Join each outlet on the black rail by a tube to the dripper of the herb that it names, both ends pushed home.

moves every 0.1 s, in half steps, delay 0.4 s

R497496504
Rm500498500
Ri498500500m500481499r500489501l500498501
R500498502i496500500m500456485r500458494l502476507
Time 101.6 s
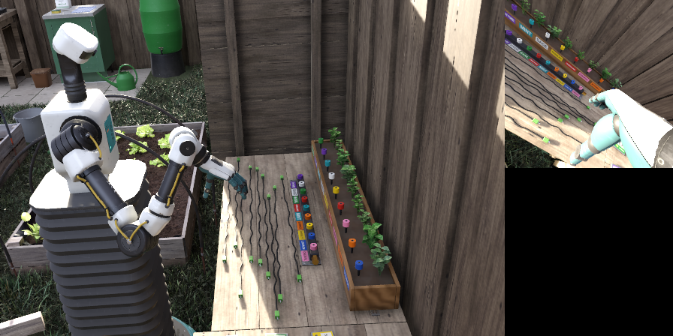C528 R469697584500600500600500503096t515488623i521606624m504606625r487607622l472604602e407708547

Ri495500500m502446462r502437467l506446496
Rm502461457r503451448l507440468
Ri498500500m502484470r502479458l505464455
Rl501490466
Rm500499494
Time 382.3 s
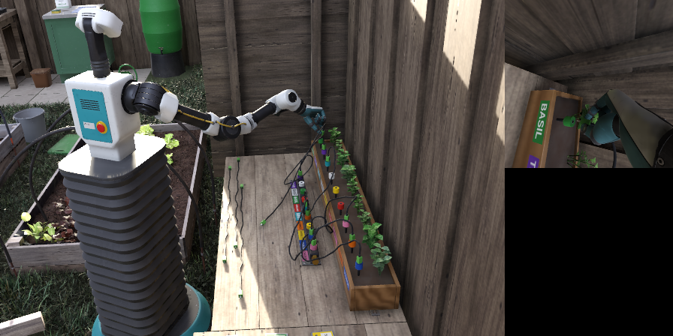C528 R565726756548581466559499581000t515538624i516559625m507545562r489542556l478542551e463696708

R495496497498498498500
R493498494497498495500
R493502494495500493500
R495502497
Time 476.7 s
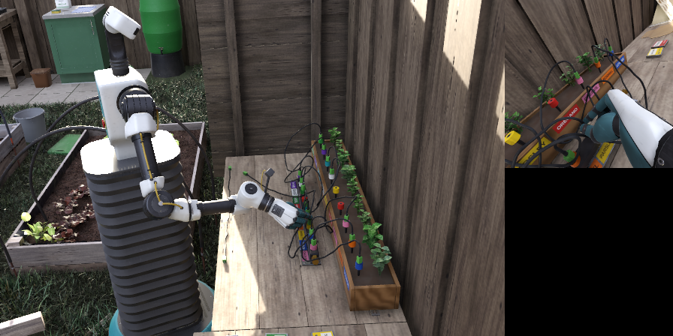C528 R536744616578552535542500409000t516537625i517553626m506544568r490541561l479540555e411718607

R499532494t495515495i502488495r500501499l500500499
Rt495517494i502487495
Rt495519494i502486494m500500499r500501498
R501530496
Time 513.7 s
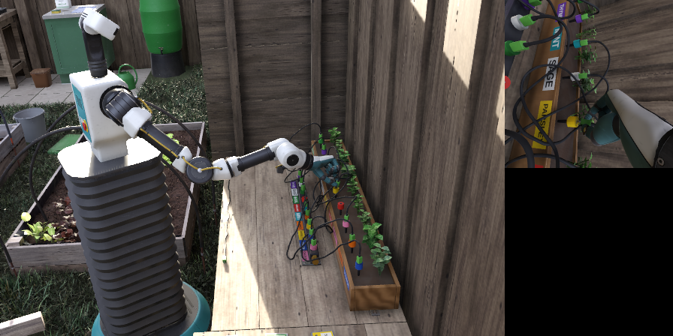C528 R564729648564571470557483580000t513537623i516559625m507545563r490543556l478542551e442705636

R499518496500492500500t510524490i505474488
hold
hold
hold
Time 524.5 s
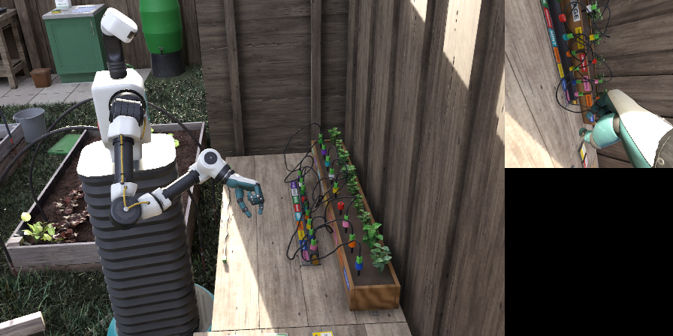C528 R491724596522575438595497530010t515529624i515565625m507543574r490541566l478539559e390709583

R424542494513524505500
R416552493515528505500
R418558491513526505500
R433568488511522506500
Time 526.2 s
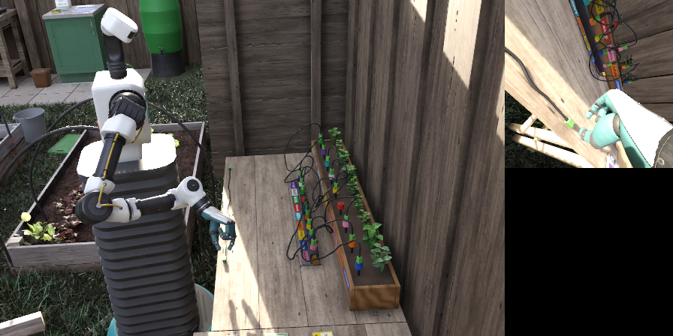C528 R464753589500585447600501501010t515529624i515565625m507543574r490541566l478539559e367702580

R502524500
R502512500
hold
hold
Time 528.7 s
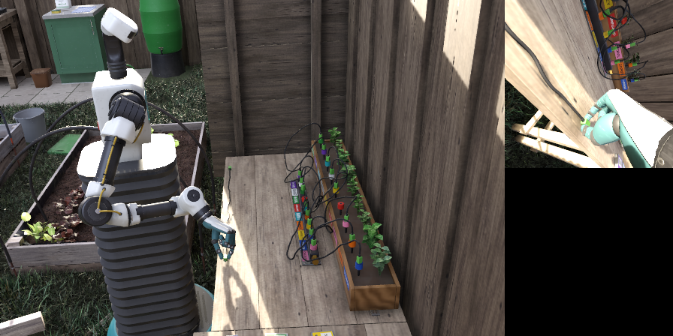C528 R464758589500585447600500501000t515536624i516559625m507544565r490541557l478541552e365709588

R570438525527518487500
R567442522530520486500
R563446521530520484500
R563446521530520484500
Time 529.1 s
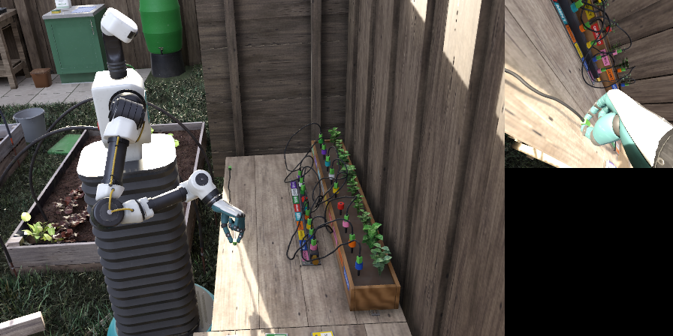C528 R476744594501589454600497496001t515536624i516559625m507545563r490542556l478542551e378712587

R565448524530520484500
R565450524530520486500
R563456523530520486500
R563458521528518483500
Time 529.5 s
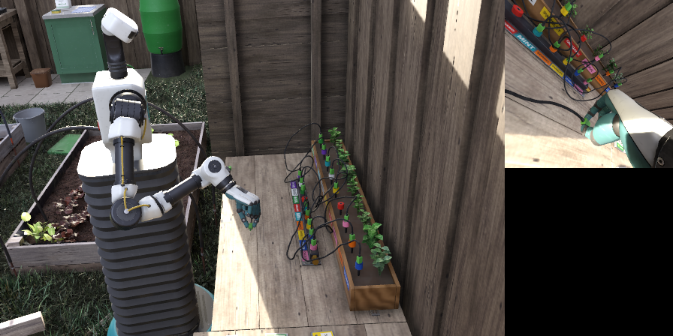C528 R490733598506596473597489480001t515536624i516559625m507545563r490542556l478542551e392712586

R561464521528518483500
R561466521530520486500t503511496m500500499r500501499
R561472523530520486500
R563474523530520484500
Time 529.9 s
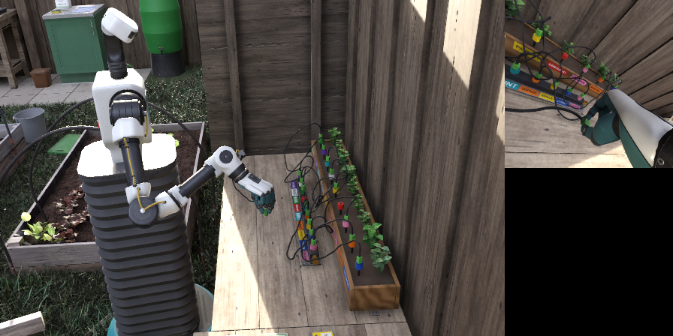C528 R503724603513599493592485464001t515536624i516559625m507545563r490542556l478542551e405715592

R561480523530520484500
R561482521530520484500
R559488520528520483500
R559490522528518483500
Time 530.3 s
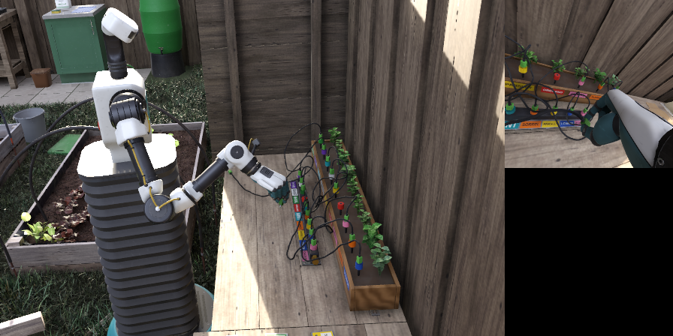C528 R516719608524597511585485449001t515536624i516559625m507545563r490543556l478542551e416718601

R559494522530518486500t502513496i502488496
R561494523530520486500t502511496i502489496
R561494523530520484500t502511497
R563498523528520483500t502513496i502488496
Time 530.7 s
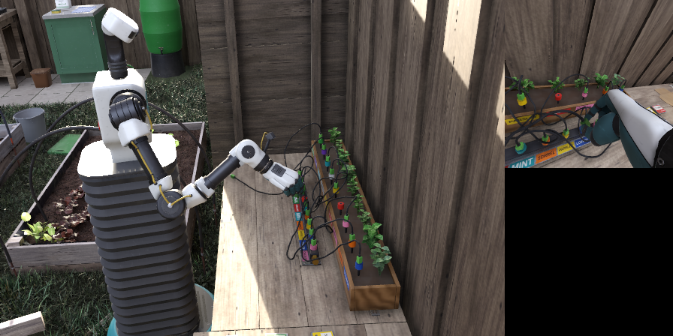C528 R529716613536589526575489435001t516536624i516559625m507545563r490543556l478542551e424719610

R576506520525518487500
R590514517521514488500t501512496i501489496
R596524510512508492500t502514496i502486495
R589532504505504497500t503517494i503483493
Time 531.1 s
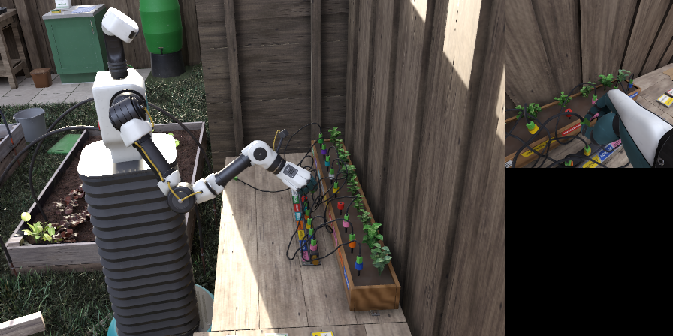C528 R543716618549578538565497424001t515536624i516559625m507545563r490543556l478542551e431718619

R561538502t503520493i503481492
R528538502t504522491i504478490
R504524499t504525489i505476489
Rt503517493i503483493
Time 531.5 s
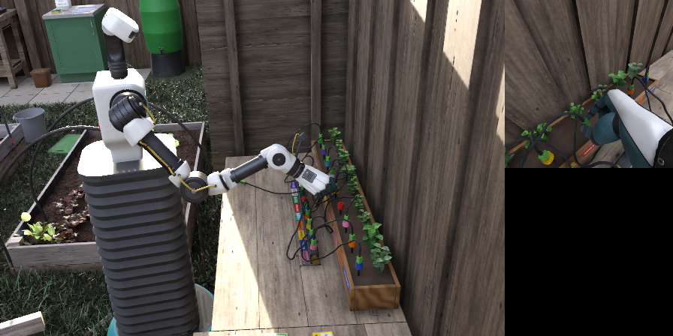C528 R562721620556571543560502420001t515536624i516559625m507545563r490543556l478542551e443711628

Rt502510496i502489496
Rt502510497
Rt502511497
hold
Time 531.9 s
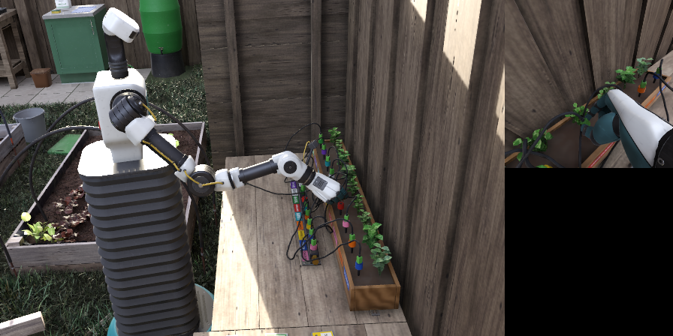C528 R566726620556571543559502420000t515537624i516559625m507545563r490543556l478542551e446710630

hold
R494494501
hold
hold
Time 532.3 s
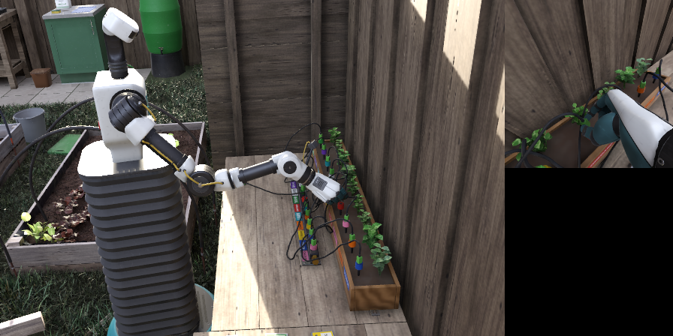C528 R566726620556571542559501420001t515535624i516558625m507545563r490543556l478542551e446710630

hold
R495498503504500499500
R495498505507500497500
R493502503509500498500
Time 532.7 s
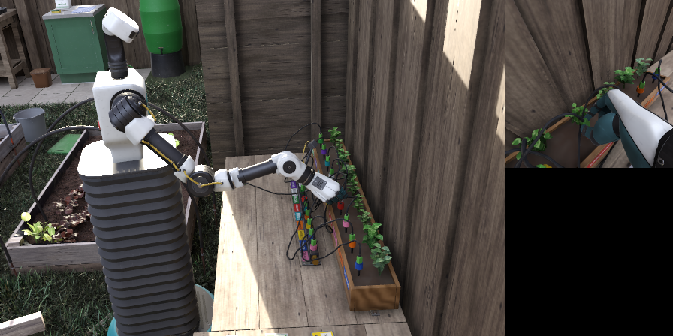C528 R566726620556571542559501419001t515535624i516558625m507545563r490543556l478542551e445710630

R496504501509500498500
R496506501
R498506502
R497508504496500497500
R497508504495500495500
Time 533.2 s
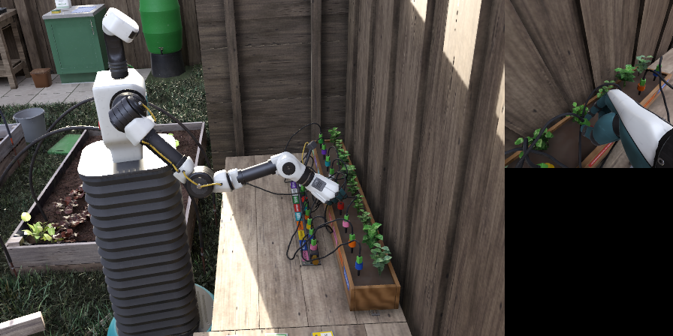C528 R565727620557569546559505420001t515535624i516558625m507545563r490543556l478542551e444711629

R495510503493494493500
R494512499496490489500t503515495i502487496
R493516496501500484500t502518493i502485494
R490520498504512478500t502521492i503482493
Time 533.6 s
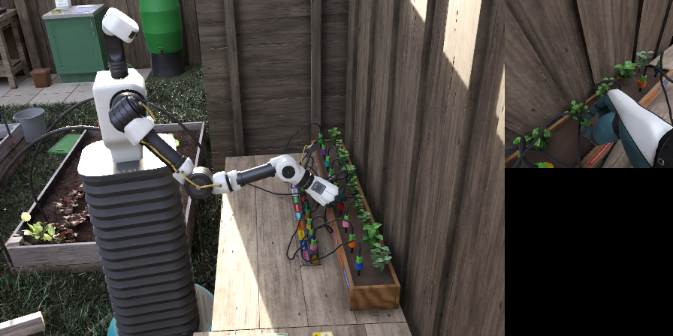C528 R565729620558568546559504420001t515535624i516558625m507545563r490543556l478542551e443712629

R488524500507514475500t501523491i504480491
R488524500509510477500t499525489i504477489
R492522500505500485500t497526489i501475488
R498518500499492494500i499475488
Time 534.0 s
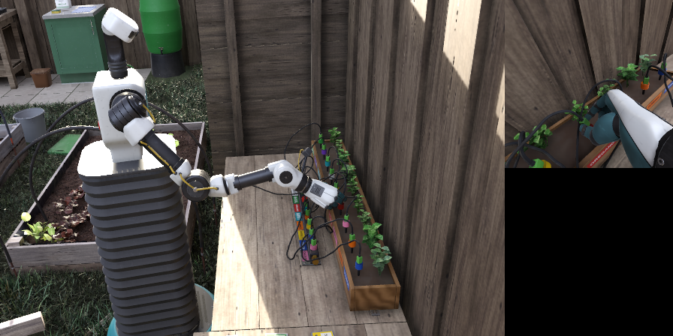C528 R565730620564562546561497421000t518536624i516558625m507545562r490543556l478542551e439715628

R498518498498492500500
hold
hold
hold
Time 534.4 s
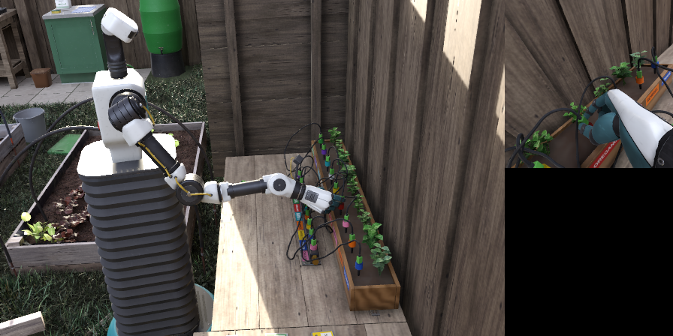C528 R564731620574550546557491418000t520537624i519558625m507545562r490543556l478542551e435718628

hold
hold
Rt496524489
R498514502t497515494i503484494
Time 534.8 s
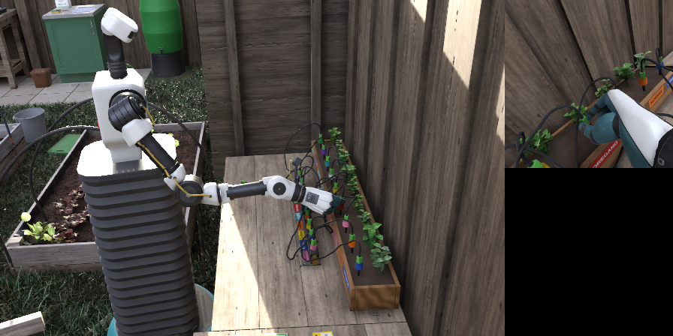C528 R564731619573549548559490420000t520537624i516558625m507545562r490543556l478542551e435718627

R500506500t499503499i500497499
R502500498t500498500i500502500
Rt499497500i499503500
R502496500500500502500t499498500
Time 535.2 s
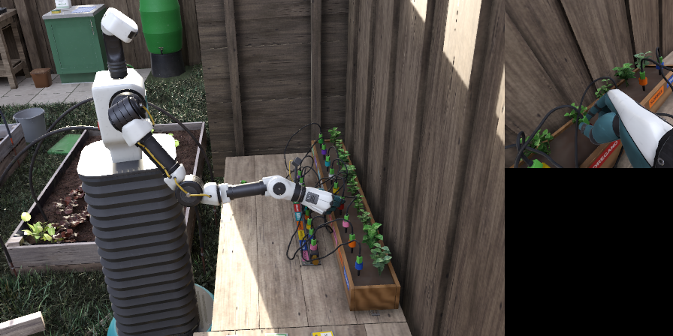C528 R564731619573549548559490420000t520537624i516559625m507545562r490543556l478542551e435718627

R502488502502500502500i500501500
R502480502503500505500
R504472501505500507500
R504470501507500507500t500502499
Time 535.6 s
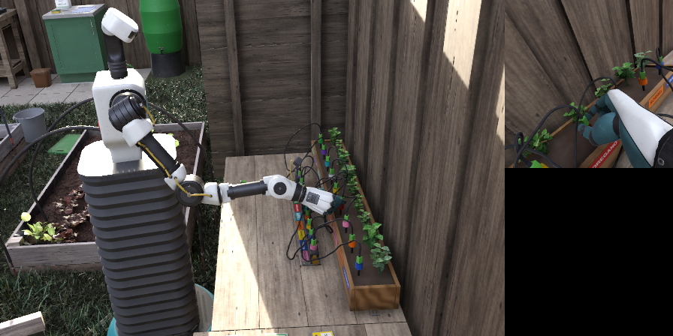C528 R564732619572550548559491420005t521533624i516561625m507545562r490543556l478542551e436717627

R504472501507500507500
R502480502505500507500
R500486502
hold
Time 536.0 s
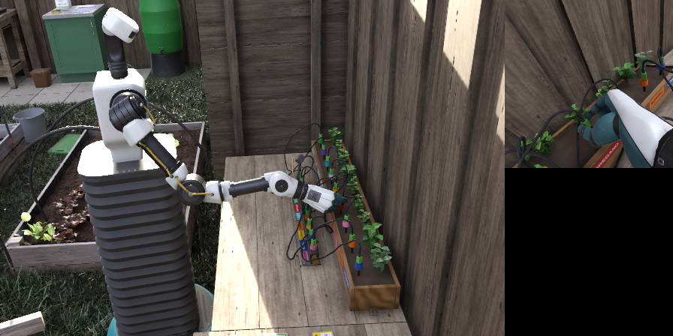C528 R565728619570552549559496420006t520532624i516561625m507545562r490543556l478542551e438715626

Rt498498501i500501500m500499505r500498504l501498502
Rt496497501r500499504l501498505
Rt495500501i500498501m499499511r500498509l501498508
R495498503t497504500r500499507
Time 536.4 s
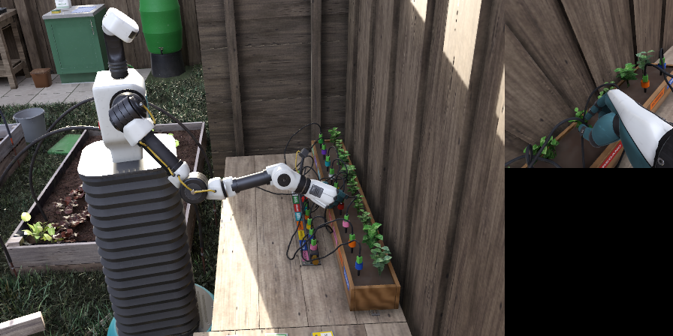C528 R566726619568553551559501419005t520534624i516561625m507545562r490543556l478542551e439714626

R493498505t499506500i500495500
R493498507t500501500i501493500l500500501
Ri501494500
Ri501493500
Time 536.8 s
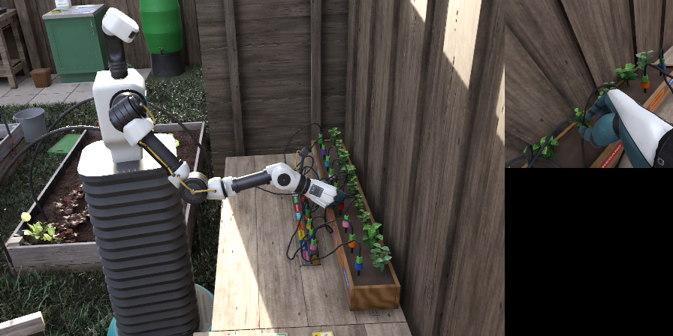C528 R566725619568553550559500419005t515532625i516562626m506543571r490541563l479539558e439714626

Rt500506498i500495498m500500499
Rt501515496i502488495m500500497r500500498l500501498
R494498501t502523492i503482491r500500497l501500497
R492504500t502526491i504480491m500500497r500500497l501500497
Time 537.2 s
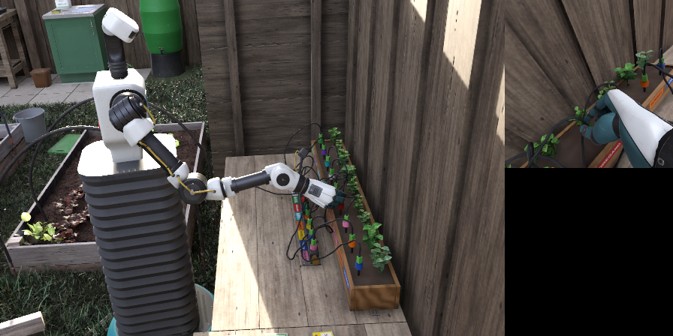C528 R565726620568553550559500419000t515534625i517554626m506543575r490540566l479539560e439715626

R490510500i503479490m501500497r500500497l501501497
R492510500m501500497r500500497l501501498
Rm500500497r500500497l500500498
R496510499m500500497r500501497l500500498
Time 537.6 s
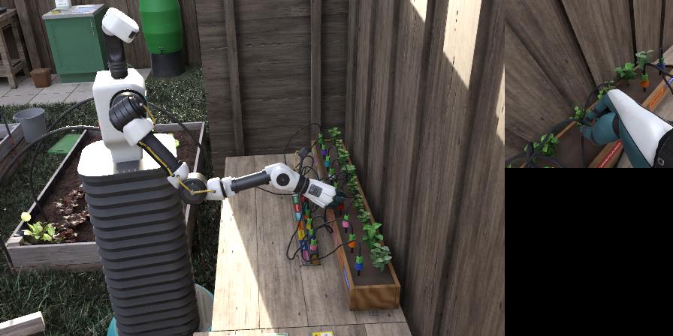C528 R565726620568553551559500419000t516537624i518553626m506543571r490540563l479539557e438715626

hold
Rm500500497r500501497l500501498
hold
R496516501
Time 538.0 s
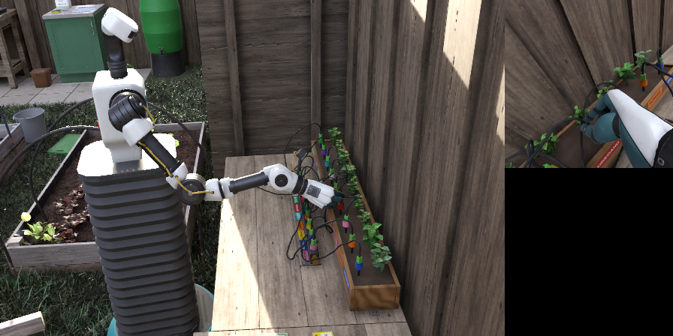C528 R564726620569552551559500420000t516537624i517553626m506543568r490540560l479540554e437716626

R496528499m500501498r500501499l500501499
R496538499
R494548499
R494554499
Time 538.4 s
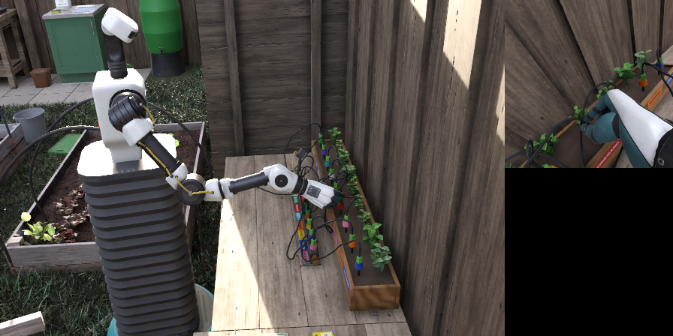C528 R564726620569552551559500420000t516537624i517553626m506543565r490541557l478541552e437716626

R494556499
R496550501
R498552502
hold
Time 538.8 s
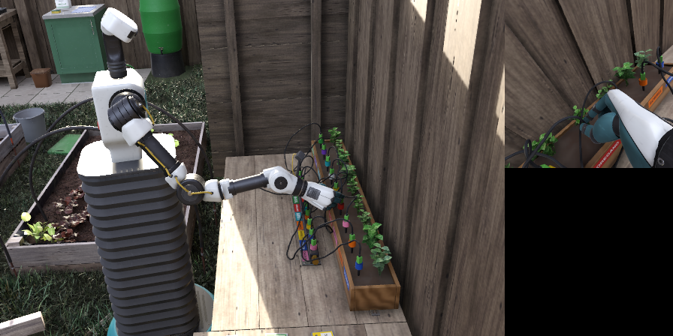C528 R564728619570550551559499420000t518537625i517553626m506544563r490542556l478542551e437716625

hold
hold
R498532502
R500512502
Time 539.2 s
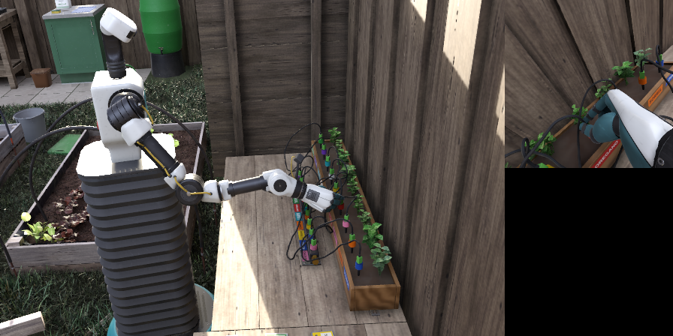C528 R564728619570549551560498420000t519537625i517553626m506544563r490542556l478542551e437716626

R501500504
R501490504
R501482504
R501476504
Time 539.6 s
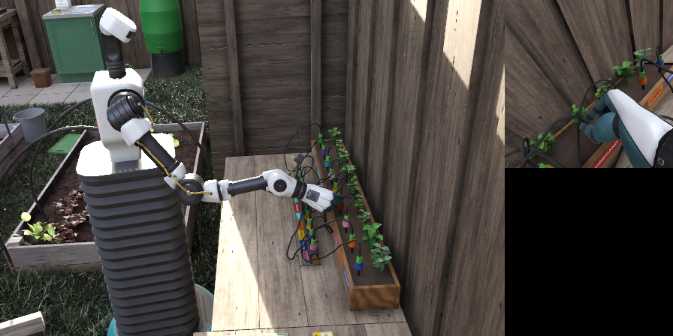C528 R564728619570550551559499420000t518537625i517553626m506544563r490542556l478542551e437716625

hold
R501480504
hold
hold
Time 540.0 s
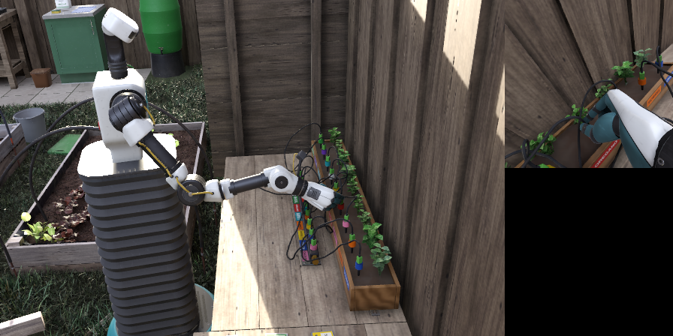C528 R564727619568553550559501419000t517537625i516553626m506544563r490542556l478542551e437716625

Rm500501500r499501499
hold
R498492500t504520493i503483493m500500501r500500501
R500496500t503508497i501496498m500499505r500499504l501499503
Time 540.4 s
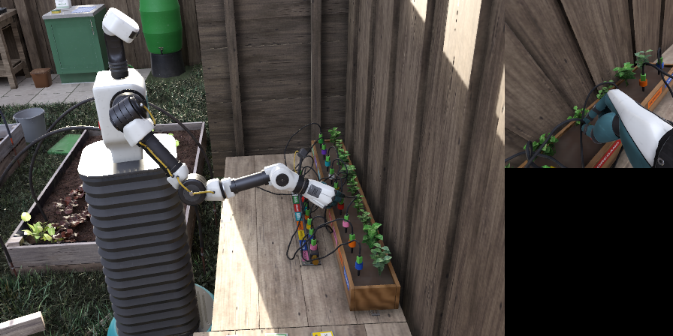C528 R565726620568553550559501419000t513538624i517550625m506545563r490542556l478542551e438715626

R502496500t503496499i499510500m500500506r500498508l501497505
R500494500t503492500i498515500m500499508r500499506l500498504
R489492494t503491500i498513499m500499507r500500503
R471496482t501494500i499508500m500499504r500500502l500500502
R453486470t500498500i500502500m500500502r500500502
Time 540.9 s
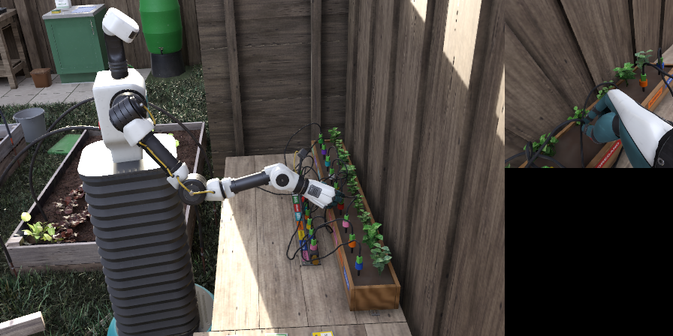C528 R565726619568553550559500419000t512536624i517554626m506544567r490541560l479540554e438715626

R437470460r500500502l501500502
R428448463500498500500l501500502
R427430477498496500500r500499501
R430436504498488500500r500499501
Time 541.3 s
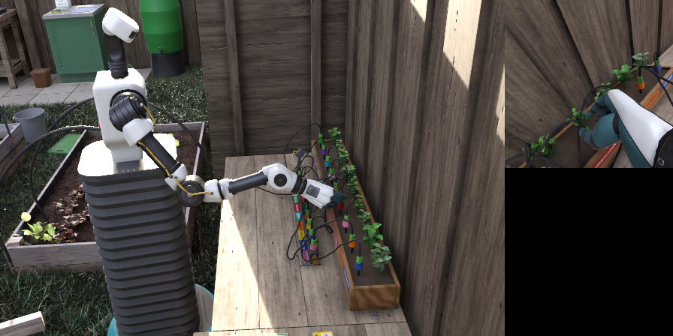C528 R561724616568553550559500419011t515528624i515566625m507543574r490541564l478539557e434717621

R431462537496476501500
R433490560493466503500
R436508571492464500500
R440518571492462500500
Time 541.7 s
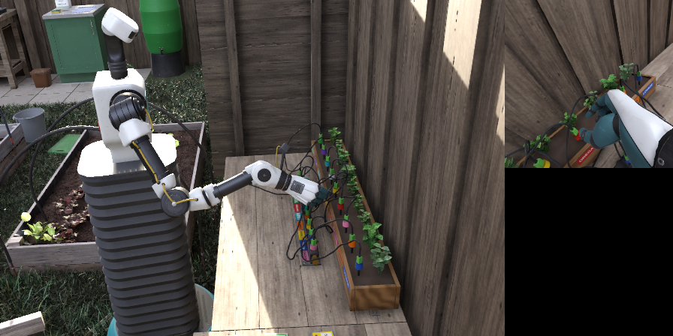C528 R547713611567553552562499421011t515528624i516565625m507544574r490540566l479539559e423717606

R442522572492462500500
R442520572494462501500
R442520572494462501500
R442520574492462500500
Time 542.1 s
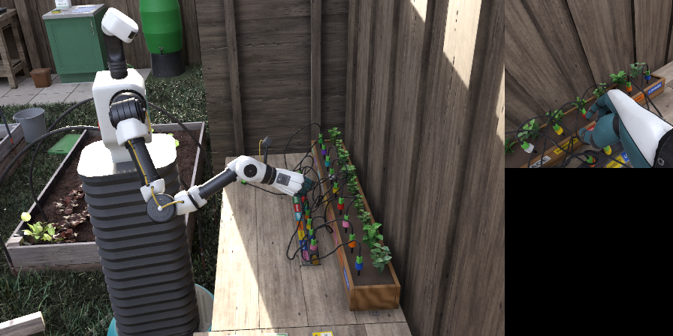C528 R533714624553557563578496438011t515528624i516565625m507544574r490540566l479539559e413718600

R442520574491462502500
R442520572493464503500
R445518570494464501500
R453518562494468501500
